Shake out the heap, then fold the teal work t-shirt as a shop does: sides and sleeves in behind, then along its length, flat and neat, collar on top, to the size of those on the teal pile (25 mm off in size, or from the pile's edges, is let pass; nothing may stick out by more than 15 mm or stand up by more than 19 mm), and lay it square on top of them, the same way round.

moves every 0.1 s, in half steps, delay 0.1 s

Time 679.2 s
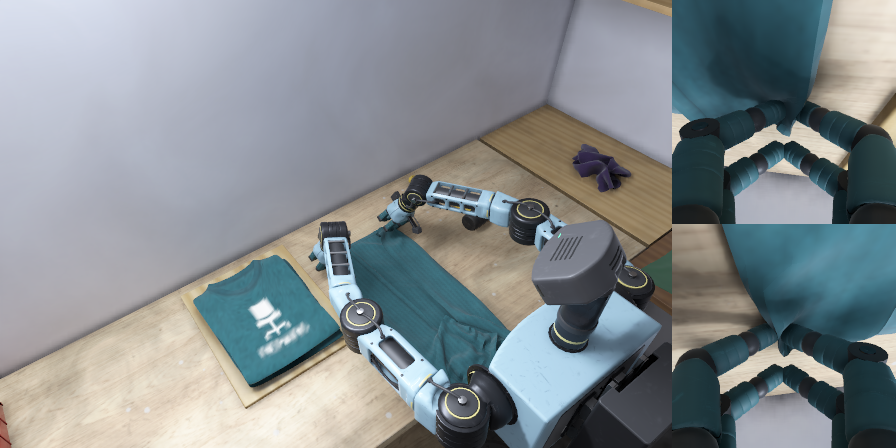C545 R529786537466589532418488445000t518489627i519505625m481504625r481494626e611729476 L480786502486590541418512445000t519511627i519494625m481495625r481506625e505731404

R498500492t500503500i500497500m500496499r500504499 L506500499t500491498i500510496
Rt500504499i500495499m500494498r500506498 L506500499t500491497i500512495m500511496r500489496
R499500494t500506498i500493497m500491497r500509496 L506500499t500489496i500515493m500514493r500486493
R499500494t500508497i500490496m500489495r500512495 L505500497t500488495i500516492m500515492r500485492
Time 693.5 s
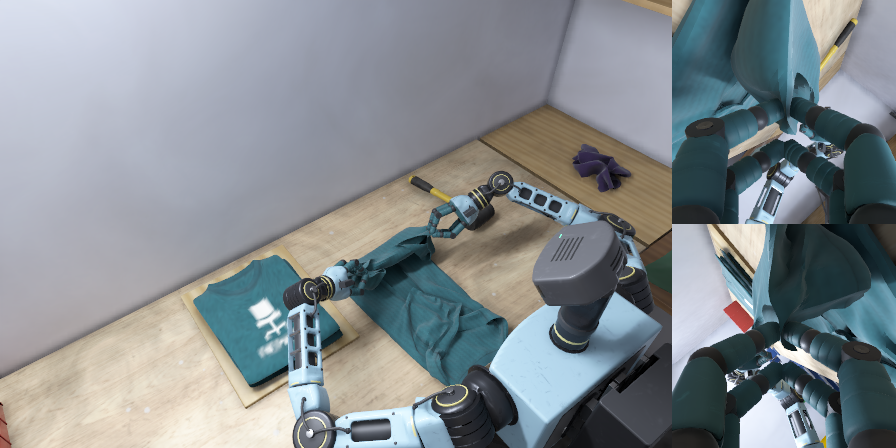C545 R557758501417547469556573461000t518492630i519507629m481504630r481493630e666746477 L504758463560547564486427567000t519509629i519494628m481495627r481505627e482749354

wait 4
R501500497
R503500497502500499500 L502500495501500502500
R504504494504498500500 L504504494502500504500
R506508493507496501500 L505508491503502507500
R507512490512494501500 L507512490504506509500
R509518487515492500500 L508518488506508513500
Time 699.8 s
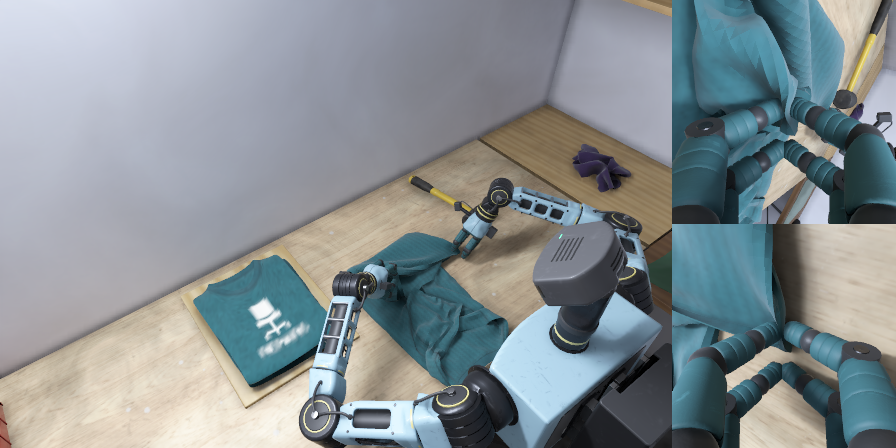C545 R580786506459590487556537574000t518492630i519507630m481504630r481493630e670743477 L524771471547562562519423561000t519509629i519494628m481495627r481505627e484752362

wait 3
Rt500508497i500489495m500490495r500512495
Rt500503499i500495498m500497498r500505498
R502498499t500497501i500504501m500507501r500496501
Rt500495501i500506502m500509502r500494501
R502496499t500495501i500507501m500508501
Ri500505501
Ri500502500
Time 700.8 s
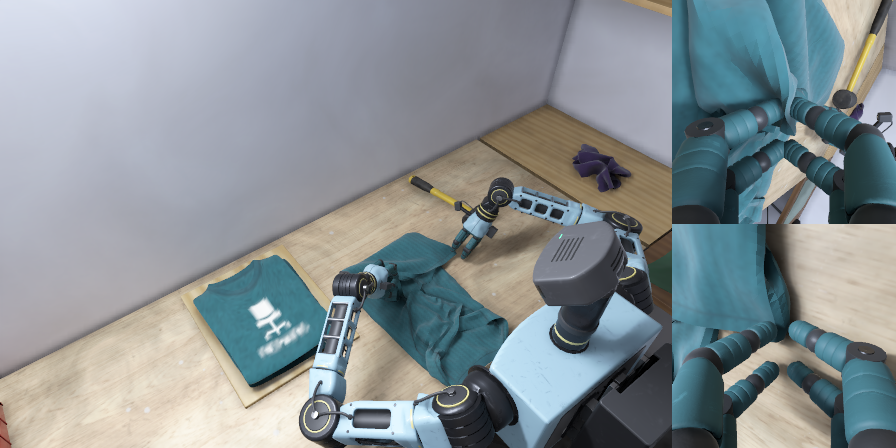C545 R580786507459590487556537574009t518487631i519512631m481511631r481488631e670743477 L524771471547562563519423561000t519509629i519494628m481495627r481505627e484752362

Ri500501500m500504501r500499500
Rt500497500i500503500m500506501r500497500
R502498499t500499500i500501500m500505501r500499500
R504496498t500495500i500505500m500510501r500495500
R504494498t500499500i500501500m500507501r500499500
R504492498t500496500i500505500m500512501r500495500
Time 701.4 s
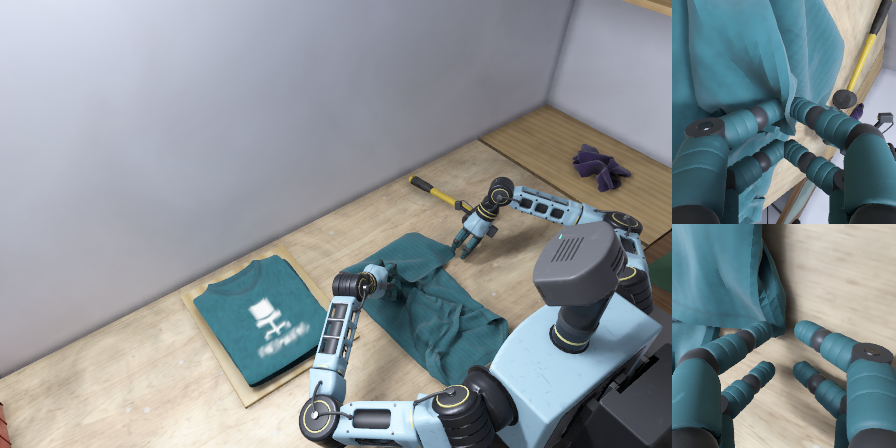C545 R580785507459590487556536574017t518483631i519516631m481516631r481484631e670743477 L524771471547562563519423561000t519509629i519494628m481495627r481505627e484752362

R503490501t500499500i500501500m500508501r500499500
R503482501t500496500i500504500m500510500r500496500
R504476500t500499500i500501500m500504500r500498500
R504468500t500497500i500503500m500499500r500496500e498484505
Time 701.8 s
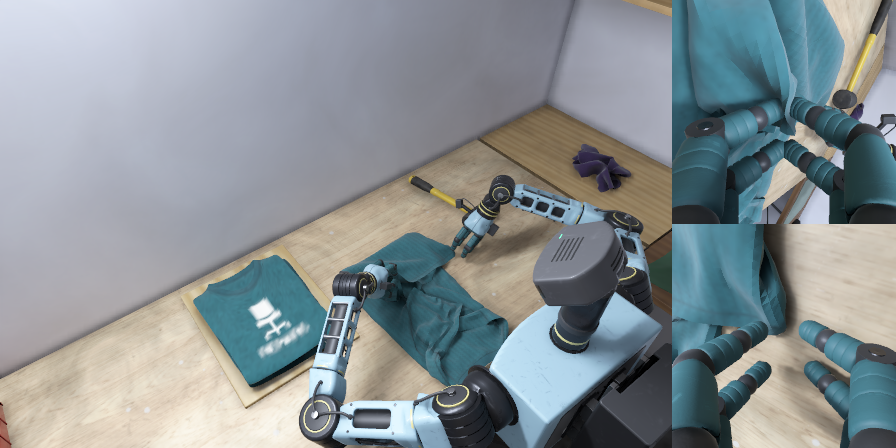C545 R581784507459590487556536574023t518480631i519519631m481526631r481481631e670742477 L524771471547562562519423561000t519509629i519494628m481495627r481505627e484752362

R504464498501498497500m500496500r500498500
R503460497502494490500i500502500r500498500
R500458491505490482500
R498454486508486474500t500499500i500501500r500499500
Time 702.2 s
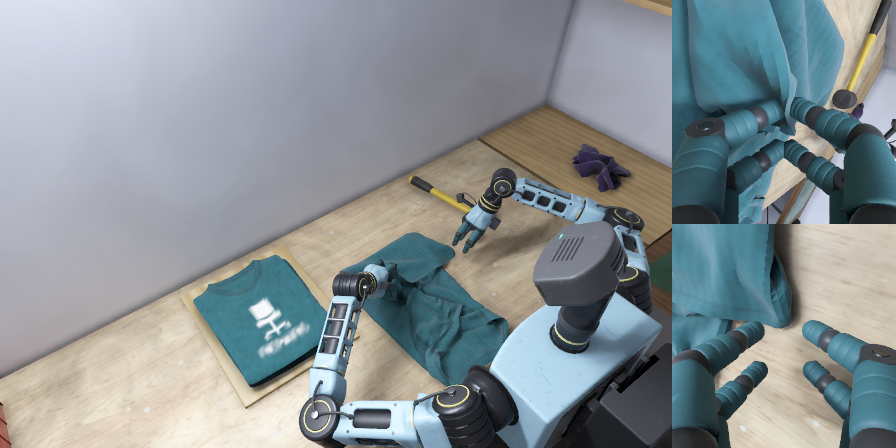C545 R581778507461591487556534576027t518478631i519522631m481523631r481478631e670740478 L524771471547562562519423561000t519509629i519494628m481495627r481505627e484752362

R496450478509484472500
R495450474510484473500i500501500r500499500
R496452471509486476500
R497460475506488480500
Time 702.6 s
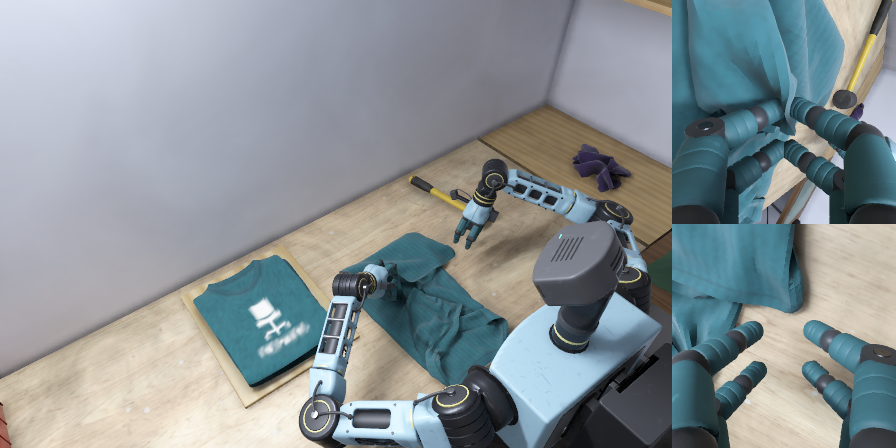C545 R581770504477597489553522582029t518477631i519522631m481523631r481477631e663737481 L524771471547562562519423561000t519509629i519494628m481495627r481505627e484752362

R498470481504492485500
R499482487
hold
hold
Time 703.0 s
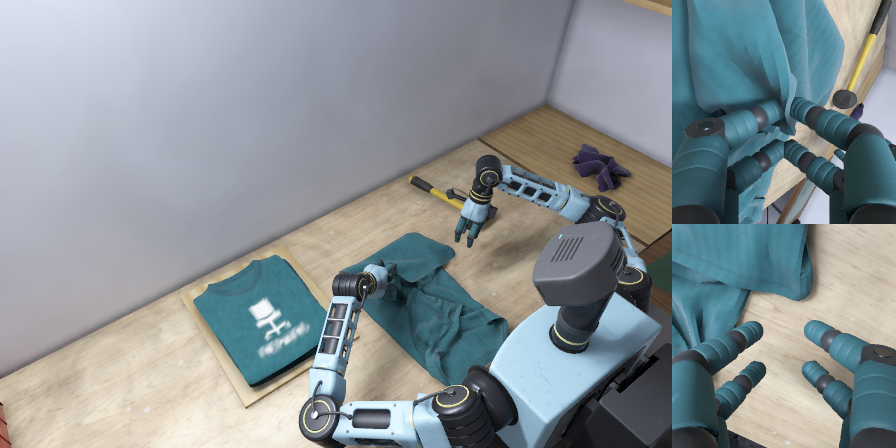C545 R581765501485598490551516585030t518477631i519523631m481523631r481477631e658734483 L524771471547562562519423561000t519509629i519494628m481495627r481505627e484752362

hold
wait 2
L498498501 B499500500
L495498504 B497500500
L494498507 B494500500
